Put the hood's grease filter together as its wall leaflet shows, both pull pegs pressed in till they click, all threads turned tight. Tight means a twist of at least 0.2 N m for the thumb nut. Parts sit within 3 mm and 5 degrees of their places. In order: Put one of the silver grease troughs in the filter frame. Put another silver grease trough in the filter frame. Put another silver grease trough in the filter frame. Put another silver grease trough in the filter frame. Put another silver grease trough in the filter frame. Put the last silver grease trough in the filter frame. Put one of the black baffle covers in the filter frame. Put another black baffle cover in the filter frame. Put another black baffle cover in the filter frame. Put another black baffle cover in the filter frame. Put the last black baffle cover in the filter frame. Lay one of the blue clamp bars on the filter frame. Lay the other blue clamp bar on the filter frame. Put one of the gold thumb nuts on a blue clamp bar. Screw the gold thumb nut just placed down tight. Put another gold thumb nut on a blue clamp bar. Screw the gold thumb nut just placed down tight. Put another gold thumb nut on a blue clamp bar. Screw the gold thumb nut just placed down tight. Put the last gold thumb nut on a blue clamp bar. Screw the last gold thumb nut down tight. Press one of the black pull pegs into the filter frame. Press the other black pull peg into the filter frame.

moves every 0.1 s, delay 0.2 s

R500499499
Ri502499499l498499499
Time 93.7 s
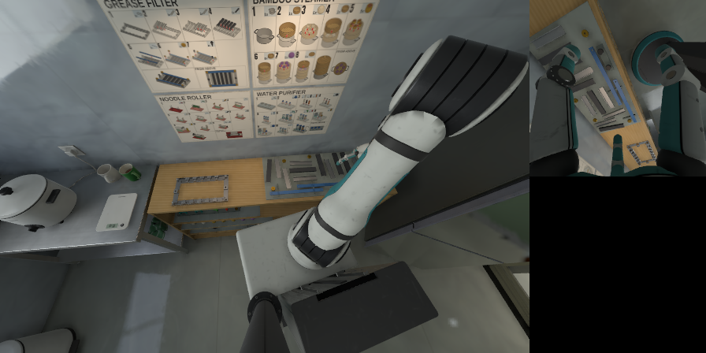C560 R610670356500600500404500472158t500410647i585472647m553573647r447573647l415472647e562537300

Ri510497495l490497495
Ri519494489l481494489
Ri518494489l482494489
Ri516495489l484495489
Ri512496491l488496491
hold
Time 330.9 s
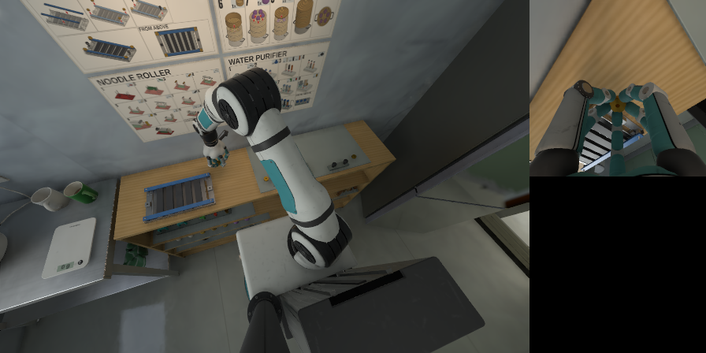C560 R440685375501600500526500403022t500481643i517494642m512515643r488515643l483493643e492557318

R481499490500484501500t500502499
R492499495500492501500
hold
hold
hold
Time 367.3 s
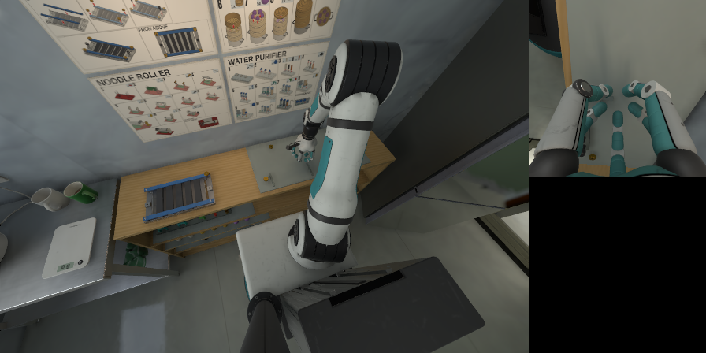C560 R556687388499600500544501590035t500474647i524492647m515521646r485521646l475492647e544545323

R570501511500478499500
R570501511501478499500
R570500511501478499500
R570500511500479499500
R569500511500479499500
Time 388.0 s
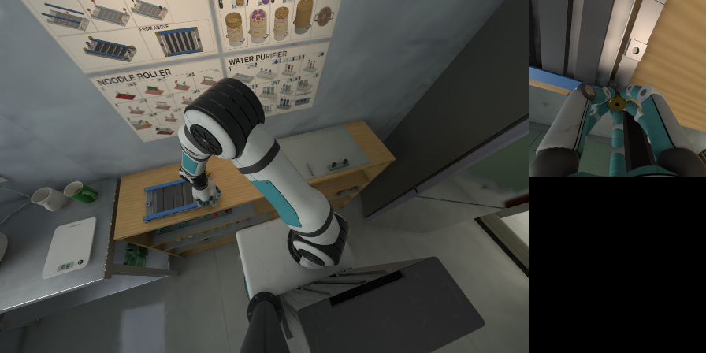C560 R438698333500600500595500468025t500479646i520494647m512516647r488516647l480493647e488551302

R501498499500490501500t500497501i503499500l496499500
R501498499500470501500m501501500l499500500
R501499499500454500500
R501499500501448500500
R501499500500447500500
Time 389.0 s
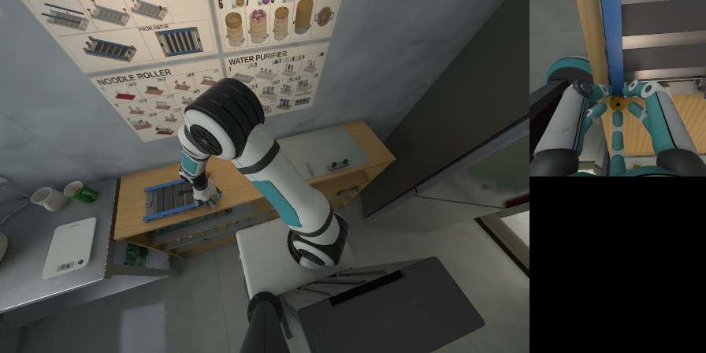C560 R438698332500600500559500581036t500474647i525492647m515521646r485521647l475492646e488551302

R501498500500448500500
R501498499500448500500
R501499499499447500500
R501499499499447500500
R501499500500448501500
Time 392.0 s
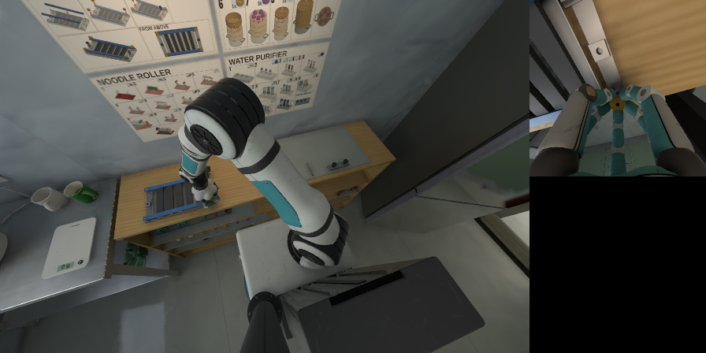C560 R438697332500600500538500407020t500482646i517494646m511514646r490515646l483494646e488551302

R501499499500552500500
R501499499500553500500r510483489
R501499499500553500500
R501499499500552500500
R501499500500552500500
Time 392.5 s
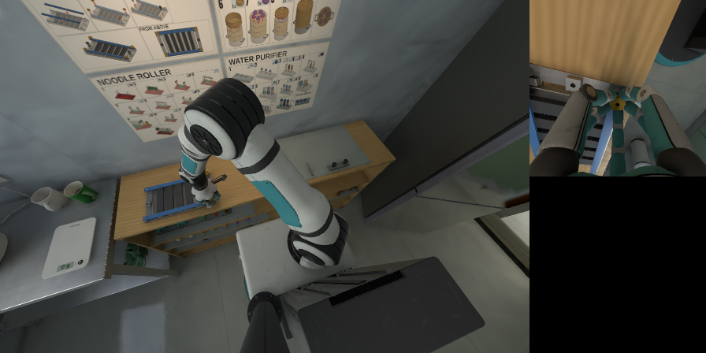C560 R438698332500600500453500412020t500482646i517494646m510514646r490515646l483494646e488551302

R502499500500553500500
R502499499500553500500
R501499499500552500500
R501499499500552500500
R502499500500552500500
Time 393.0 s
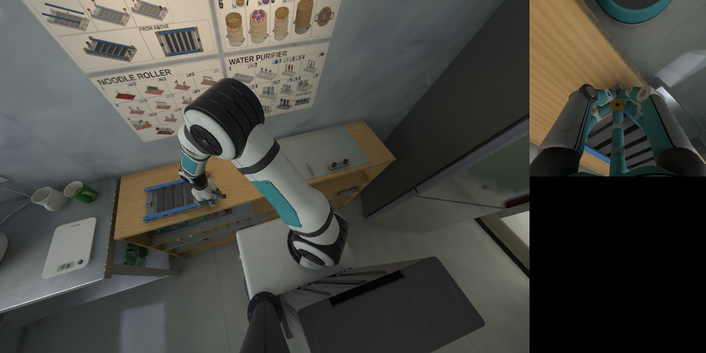C560 R438698332501600500400501499020t500482646i517495646m510515646r490515647l483494646e488551302

R502499500500553500500
R502499499500553500500
R502499499500552501500
R502499499500552501500
R502499499500553500500
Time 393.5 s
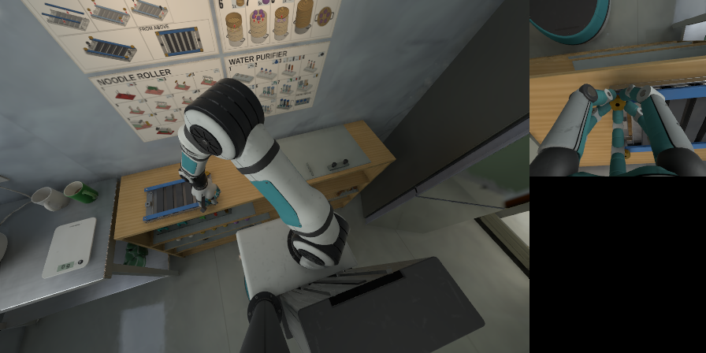C560 R438698332500600500435500576020t500482646i517495646m510515646r490515647l483494646e488551302

R502499499500553500500t500512494m491485490r510483489l515506491
R502499499500552500500
R502499499500552500500
R502499499500552500500
R502499499500552500500
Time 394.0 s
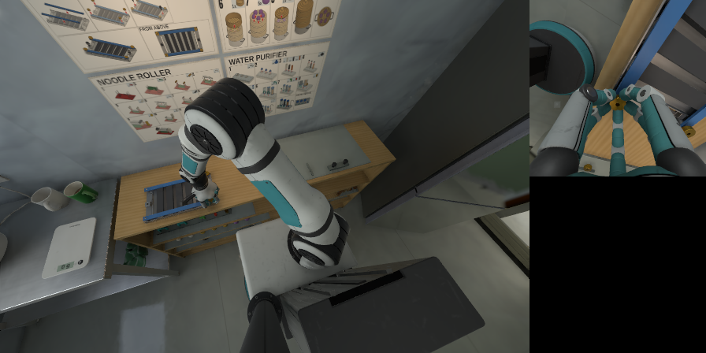C560 R438698332500600500527500596020t500482646i517495646m511514646r490515647l483494646e488551302

R502499499500553500500
R502499499500553500500
R502499499500552500500t500510495i485505492m492489493r507486492l513504494
R501499499500552500500t500504498i494502497m497496497r503495497l505502497
R501499499500552500500t500499500i501500500m500501500r500501500l499500500
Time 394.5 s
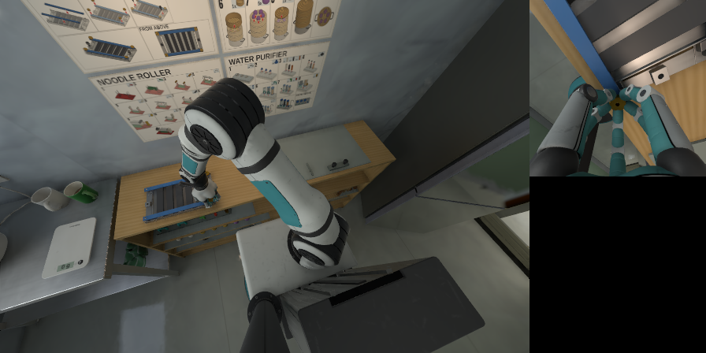C560 R438698332500600500597500523020t500482646i517494647m511514646r490515647l483494646e488551302

R501499499500539500500
R502499499500518500500t500499500m500501500r499500500
Ri500500499r499500500l499500500
Rt500498499i502500499m501502499r498502499l498499499
R501500500500500500500t500494500i506498500m503504500r496505500l494498500
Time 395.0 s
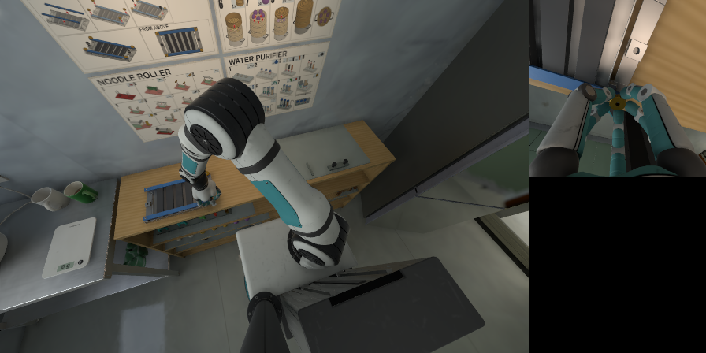C560 R438698332500600500595500469024t500480647i519494647m512516647r489516647l481494646e488551302

R501499500500492500500t500493500i506498500m503505501
R501499500500472500500t500496500i504499500m503504501l496499501
R501499499500455500500
R501499499500449500500t500501500r499500500
R501499499500448500500
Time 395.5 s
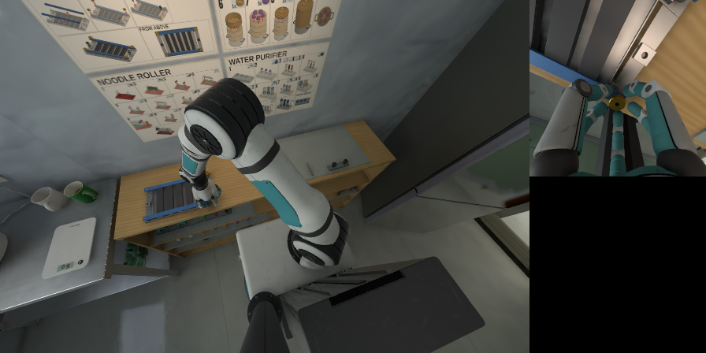C560 R438698332500600500600500505036t500473646i525492646m515521647r485521647l475492646e488551302

R501499500500448501500
R501499500500448501500
R501498500500448500500
R501499499500447500500
R501499499500447500500
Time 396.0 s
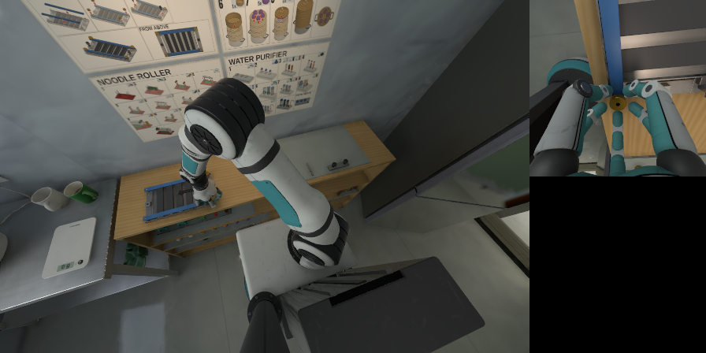C560 R438698332500600500560500580036t500474647i525492646m515521647r485521647l475492646e488551302

R501499499500448500500
R501499500500448500500
R501499500500448500500
R501499500500448500500
R501499499500447500500
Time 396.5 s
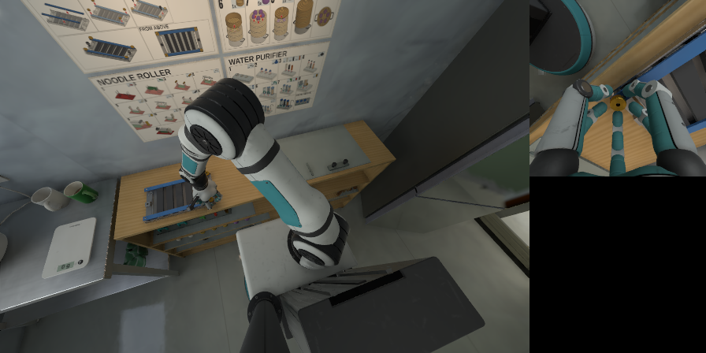C560 R438698332500600500459500591036t500474647i525492646m515521647r485521647l475492646e488551302

R501499499500447500500
R501499499500448500500
R501499500500448500500
R501499500500448500500
R501499499500448500500
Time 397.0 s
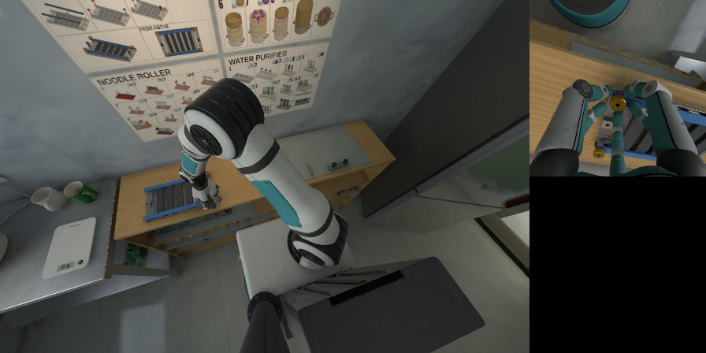C560 R438698332500600500401500517036t500474647i525492646m515521647r485521647l475492646e487551302

R501499499500448500500
R501499499500447501500
R501499500500447501500
R501498500500448500500
R501499500500448500500
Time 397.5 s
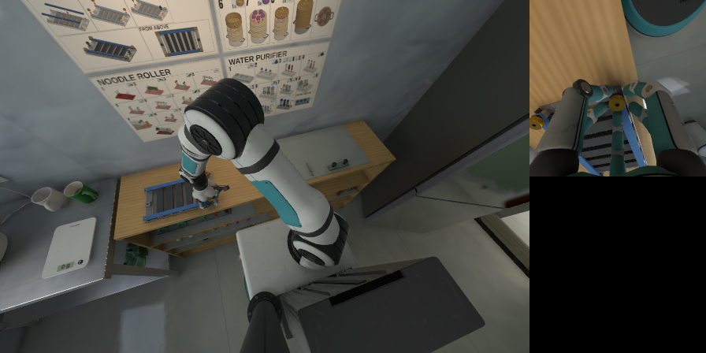C560 R438698332500600500424500435036t500474647i525492646m515521647r485521647l475492646e487551302

R501499499500448500500
R502499499501448500500
R501499499501448501500t500501500m499499500r501499500
R501499499500448500500t500504500i496501500m497496500r503496500l504501500
R501499500500447500500t500505500m497495500r503495500
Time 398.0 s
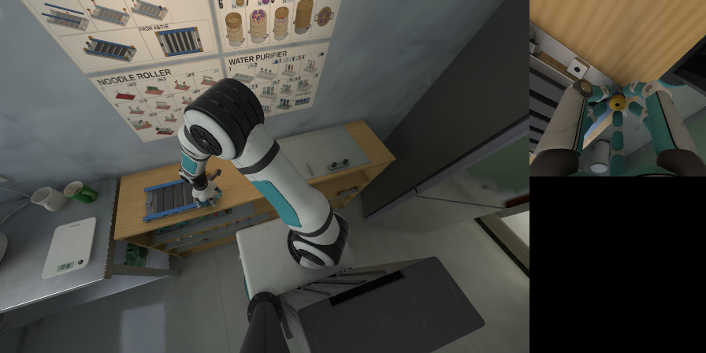C560 R438698332500600500520500402035t500474647i525492646m515521647r485521647l475492646e488551302

R501499500500457500500t500505500i495501500m496495500r504495500l505501500
R502499499500478500500t500505500i495501500m496495499r504495499l505501500
Rt500505500i495501500m496495499r504495499l505502500
Rt500501500i495502500m496495500r501499500l505502500
R501499500t500503498i497501498m498497498r503497498l503501498
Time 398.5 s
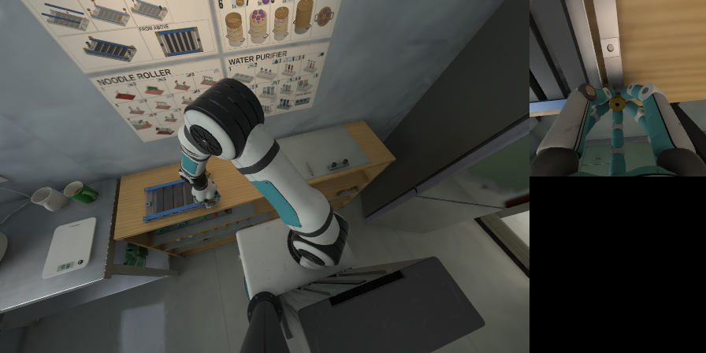C560 R438698332500600500571500430022t500480647i519493647m511515647r489515647l481494647e488551302

R501499500500510500500t500508496i491503495m494491494r507491494l509503495
R501500500500530500500t500513493i485505490m490486489r511485489l516505490
R501499499500546501500t500514492i483506490m488485488r512483488l518506489
R501498500500552501500r511484489l517505490
R501498500500552500500i484505491r510484489
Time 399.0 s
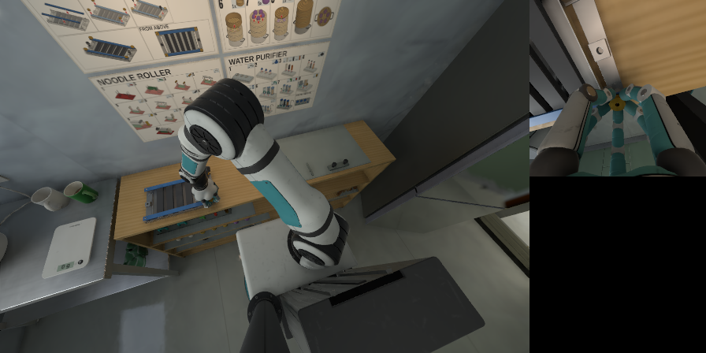C560 R438698332500600500548500412020t500481647i517494646m511514646r490515647l482494646e487551302

R501498500500552500500t500513493
R501498500500553500500r510483489
R501498500500553500500
R501498500500552500500
R502498500500552500500
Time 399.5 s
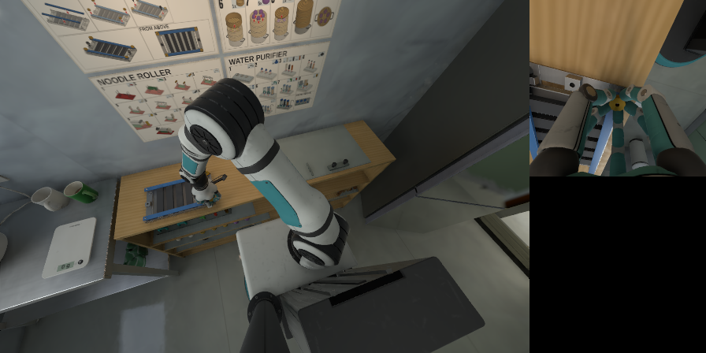C560 R438698332500600500446500416019t500482646i517495646m510514646r490515646l482494646e488551302

R502498500500552500500
R502498499500553500500
R502498499500553500500
R502498499500552500500
R502498499500552500500
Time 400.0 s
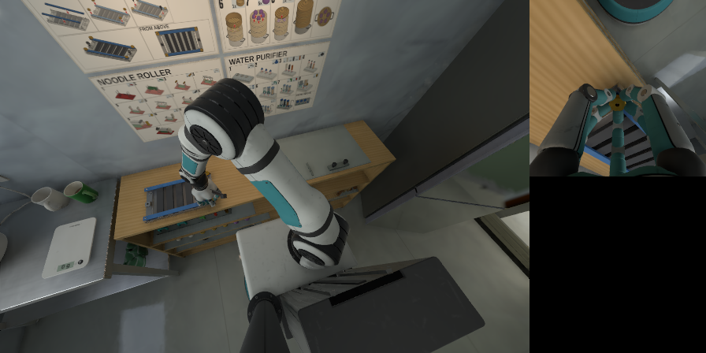C560 R438698332500600500401500488019t500482646i517495646m510514646r490515647l483494646e488551302

R502498499500552500500
R502498499500552500500
R502498499499553500500
R502498499499553500500
R502498499500552500500
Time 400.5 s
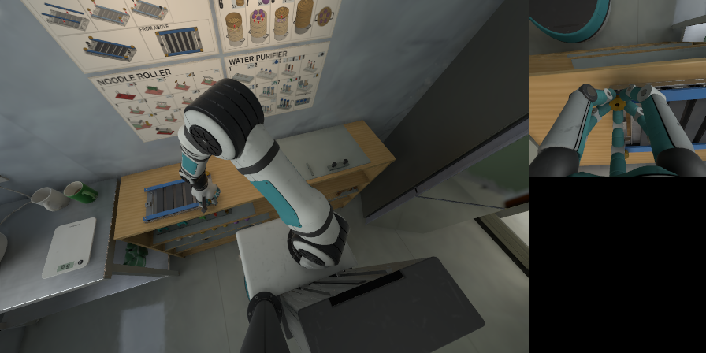C560 R438698332500600500442500581019t500482646i517495646m510514646r490515647l483494646e488551302

R502498499500552500500i484504491r509482489
R502498499500552500500
R502499499500553500500
R502499498500553500500
R502498498500552500500
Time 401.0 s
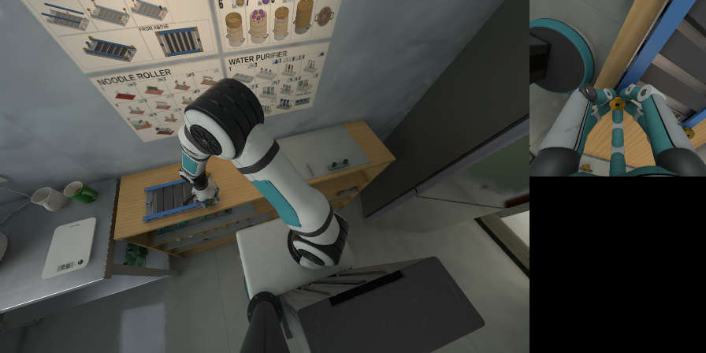C560 R438698333500600500534500594019t500482646i517495646m510514646r490514647l483494646e488551302

R501498499500552500500
R501499499500552500500
R501498499500553500500t500511495i486503493m490488492r508485491l514506492
R501498499500553500500t500505498i494501497m496495497r504494497l506502497
R501499499500552500500t500500499i500501500m501500500r500501500l500499500
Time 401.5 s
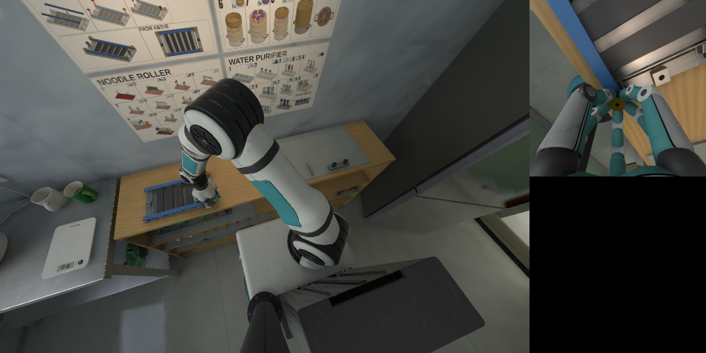C560 R438698332500600500597500524019t500481646i517495646m510514646r490514647l483494646e487551302

R501499499500540500500t500499500i501500500l500499500
R501499499500520500500m500500499r499500500l499499500
Rt500499499i500500499m499501499
Rt500498499i502500499m500502499r498501499l498499499
Rt500494500i506498500m503506500r495505499l495498500
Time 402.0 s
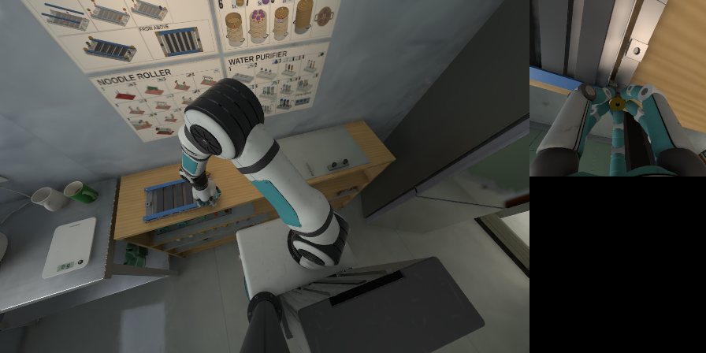C560 R438698332500600500595500468023t500480647i519494647m512515647r489516647l481493647e487551302

R501499499501495500500i506498500m504506500r495506499l495499500
R501499500501476500500i504498500m503504500r497504500
R501498500500458500500t500499500i501499500
R501498500500450500500
R501499499500448500500
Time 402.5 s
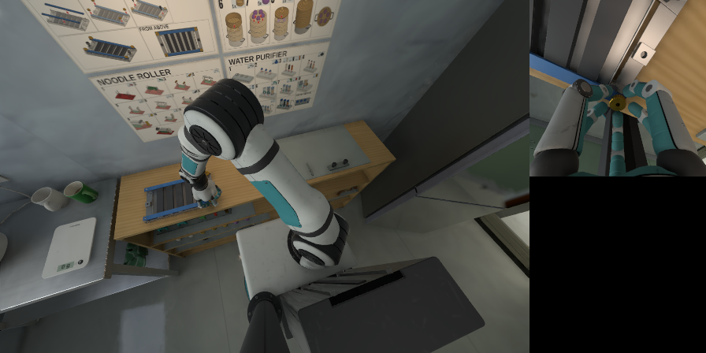C560 R438698333500600500600500501036t500474647i525492646m515521646r485521646l476492646e487551302

R502499499500447500500
R502499499500447500500
R501498500500448500500
R501498500499448500500
R501498500499448500500
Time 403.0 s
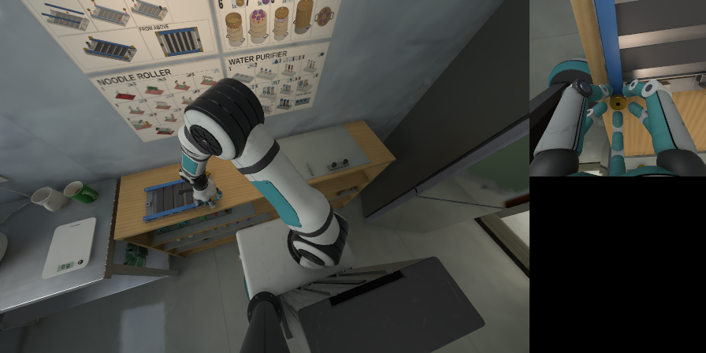C560 R438698332500600500555500583036t500474646i525492646m515521646r485521646l476492646e488551302

R501499499500448501500
R501499499500448501500
R501499499500447500500
R501499500500447500500
R501498500500448500500
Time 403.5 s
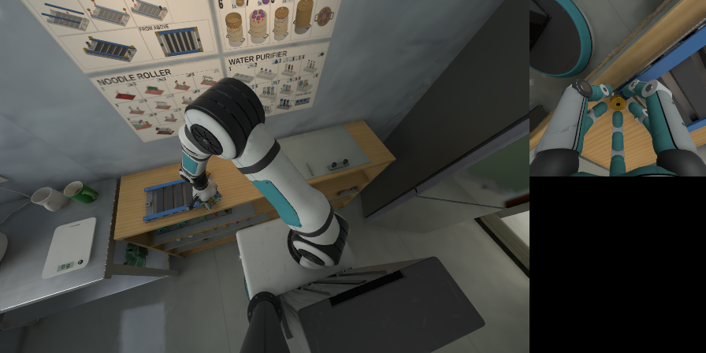C560 R438698332500600500472500596036t500474646i525492646m515521646r485521646l476492646e488551302

R501498500500448500500
R501498499500448500500
R501499499500448500500
R501499499500448500500
R501499499500447500500
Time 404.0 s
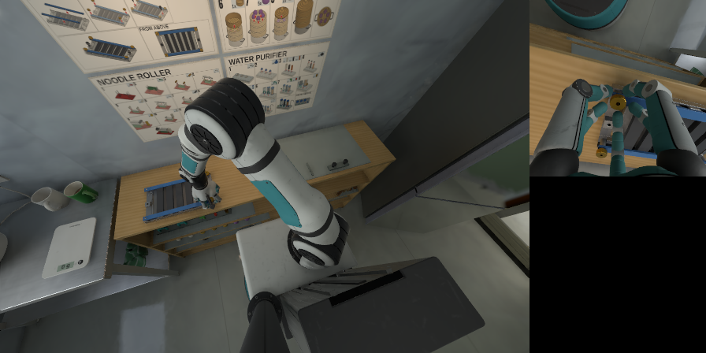C560 R438697332500600499402501521036t500474646i525492646m515521646r485521646l476492646e488551302

R501498500500447501500
R501498500500448501500
R501499499500448500500
R501499499501448500500
R501499499501448500500
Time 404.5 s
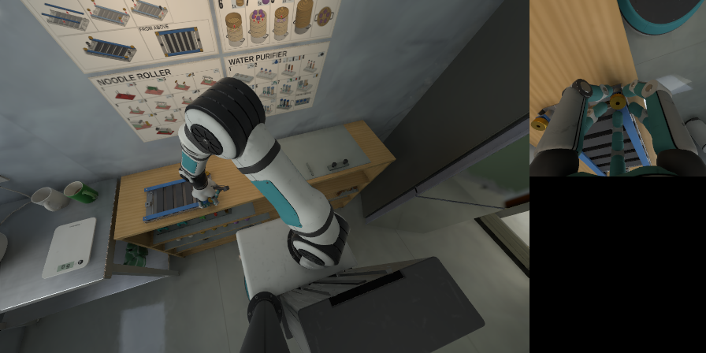C560 R438697332500600500421500438036t500474646i525492646m515521646r485521646l476492646e488550302

R502498499500448500500
R502498500500447500500
R501498500500447500500
R501499499500448500500t500503500i498501500m499498500r502498500l503501500
R501499499500448500500t500505500i497501500m498497500r502497500l504501500
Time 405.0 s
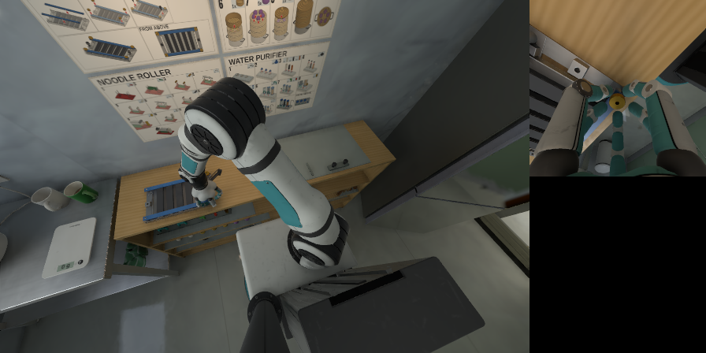C560 R438697332500600500517500401036t500474646i525492646m515521646r485521646l476492646e488550302

R501499500500454500500i497501500r503496500
R501499500500474501500t500505500i496501500m498497500r503496500l504502500
R501499499500492501500t500505500m498497500r503496500l504502500
R502499499500499500500t500505500i496501500m498497500r503496500l504502500
Rt500499500i496502500m497497500r503496500l505501500
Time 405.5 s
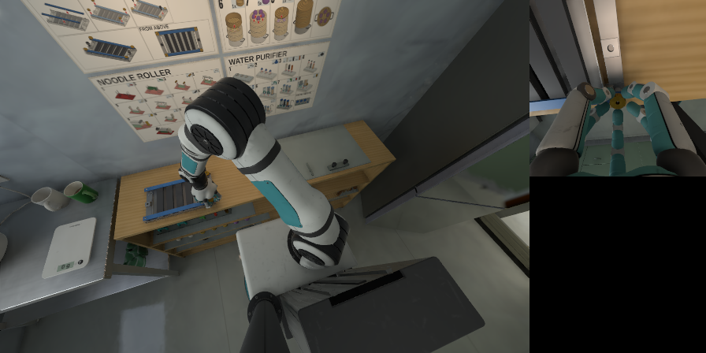C560 R438697332500600500571500430026t500480647i521493646m513518646r488517646l480494646e488550302

Rm497497501r500499500l500500499
Rt500499499i501500500m497496500r500500499l500500499
Rt500507497i495502497m498497497r504494496l507503496
Rt500511495i489504494m494492493r508489493l514505493
Rt500512495i487504493m493491493r509488493l515505492
Rl514505493
hold
R501499500500506500500t500511495i486504493m492489493r509486492l516506492
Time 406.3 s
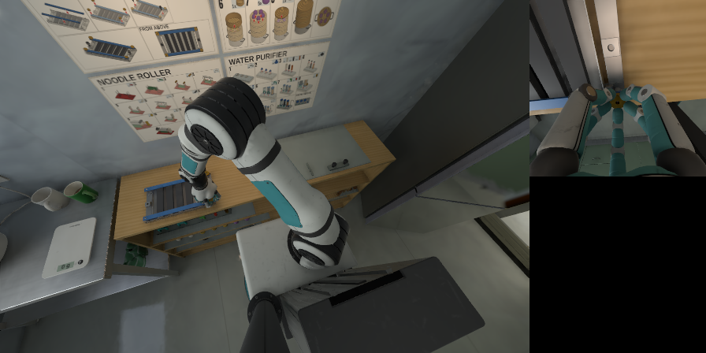C560 R438697332500600500571500430020t500482646i517495646m510514646r490515646l483494646e488550302

R501499500500526500500t500513493i485504491m491488491r510485490l517506490
R501499499500544500500t500514493i484504491m490487491r510484489l518506489
R502500499500552500500t500512493i487503492m492490493r508485490l517505490
R502502500500553500500t500505497i491503495m494493495r506490494l511504494
R502502500500553500500t500506497i489504494m494492495r506489493l512504493
